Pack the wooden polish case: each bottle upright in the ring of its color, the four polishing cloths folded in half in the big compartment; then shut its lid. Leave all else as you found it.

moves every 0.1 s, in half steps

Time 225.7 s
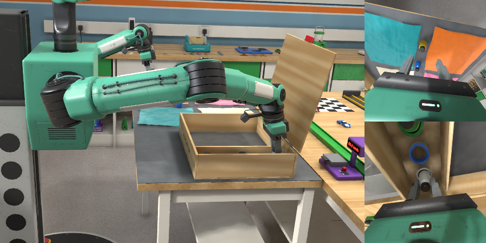C519 R586648588521598502490501599029e516568519 L469627757521598502489500599061e373612759

R498498496500500500500
R497500498
R495502497501500498497
R495504497500500500497
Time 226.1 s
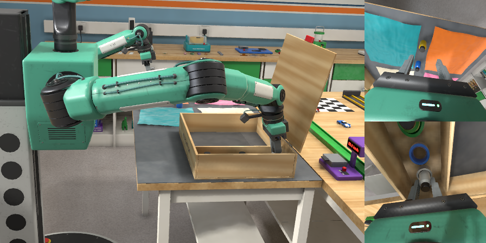C519 R585649587521598502490500599029e516568518 L469627757521598502489500599061e373612759

R498506496500500500497
R499508497500500500497
R499508497
R498508499502500501497
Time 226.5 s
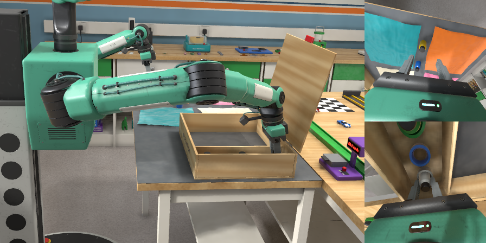C519 R585651587521598501490501599029e516569518 L469627757521598502489500599061e373612759

R498508499502500501497
R498508499500500500497
R497506498500500500497
R497508498
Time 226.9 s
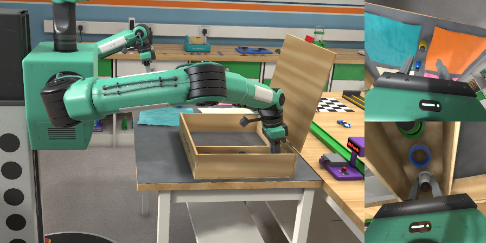C519 R585652587521598502490500599029e516570518 L469627757521598502489500599061e373612759

R499498497500500500500
R498498499
R498498499500500500497
R497498498500500500497
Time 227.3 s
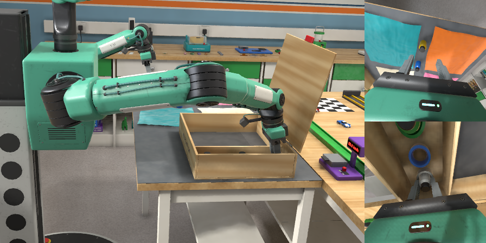C519 R585652587521598502490500599029e516570518 L469627757521598502489500599061e373612759

R498498499500500500497
R498498499500500500497
R498498499500500500513
hold
hold
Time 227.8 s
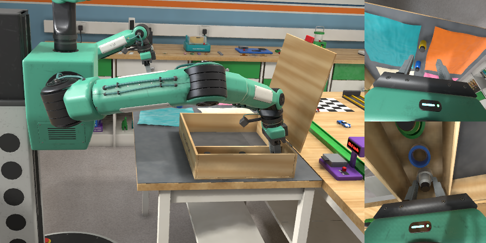C519 R585652587521598502490501599042e516570519 L469627757521598502489500599061e373612759

hold
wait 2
R497484498 L499500497
R497468498 L502504497
R499450497 L502510497
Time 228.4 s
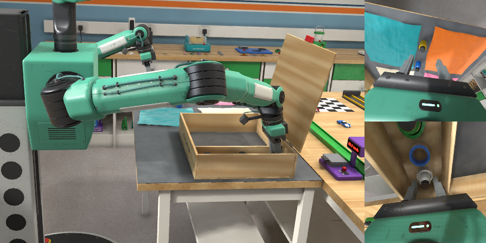C519 R585649587521598502490501599042e516569518 L469628757521598502489501599061e373612759

R499438497 L503514495
R498418496 L506518494
R493410493 L508520495
R483418478499496502500e481462481 L508520495
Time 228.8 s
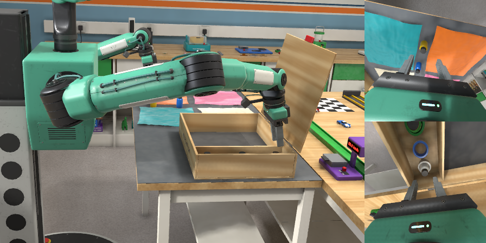C519 R585634587521598502490500599042e513562517 L471632756521598502489500599061e373612759

R470436462500492504500e476466463 L507520493
R454456442500488504500 L507522493
R442472428498484506500 L506522494501500498497
R436480422497482508500 L506522494
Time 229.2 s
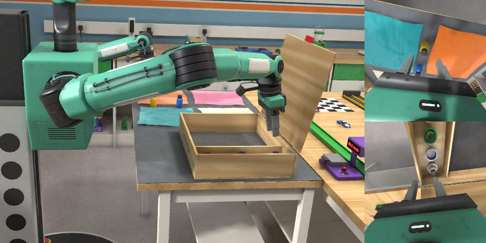C519 R576624576517598503481501598042e507557504 L472637755521598502489500599058e372612759

R434480421497482508500 L506522494
R434482421497482508500 L505524496e504502500
R435482419497482508500 L505522496
R434484418496482507500e448502429 L502524497
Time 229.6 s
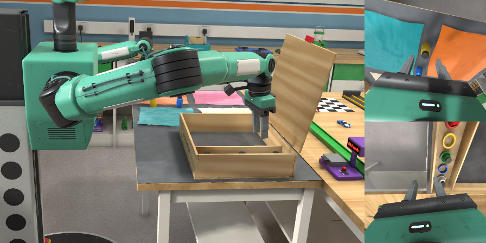C519 R563620560512599503469501595042e497557487 L474642755521598502489500599058e372612759

R434482418496482507500e446504433 L502524497502500501496
R432482420496482510500e445510434 L499524497
R435482419496484510500e445518434 L501522498
R435484419497484508500e442520438 L499524497
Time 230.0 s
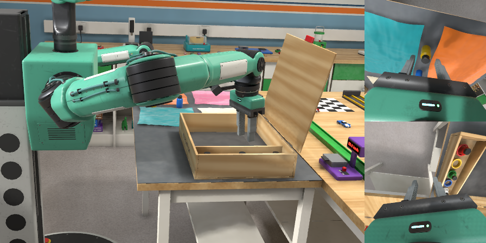C519 R549616544506600502457501590042e484559472 L474648754521598503489500599054e372612759

R434484421497482508500e440522441 L499524497500500500497
R441486429497484508500e446522451 L498522499
R452488441496488507500 L498518499
R467490455497490505500 L500512500
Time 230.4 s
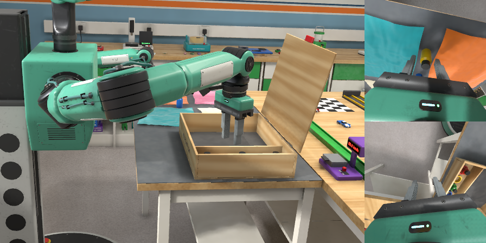C519 R537613530501600501447500585042e472563461 L474653754520598503489500599051e371612758

R475492468498494503500 L500508500
R486496481
hold
hold
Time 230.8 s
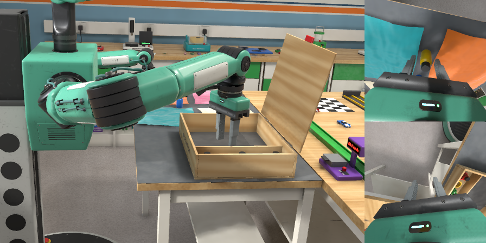C519 R534612525500600501444499583042e469565459 L474654754521598503489500599051e371612758

L498500499500500500497
hold
L498498499500500500497
L498498499500500500497
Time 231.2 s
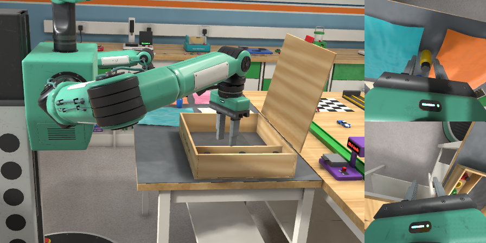C519 R534612525500600500445499583042e469565459 L474654754520598503489500599047e371612758

L498498499500500500497
L498498499500500500497
L498498499500500500497
L498498499500500500497
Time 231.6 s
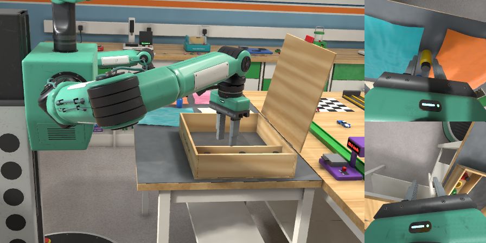C519 R534612525500600500445499583042e469565459 L474654754520598502489500599041e371612759

L498498499501500498497
L498498499501500498497
L498498499500500500497
L498498499500500500497
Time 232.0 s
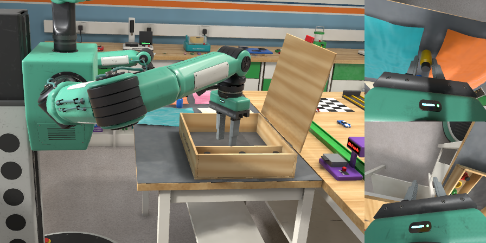C519 R534612525500600500445499583042e469565459 L474654754521598503489499599035e371612758

L500498500500500500497
L498498499500500500497
L498498499500500500497
L498498499500500500497
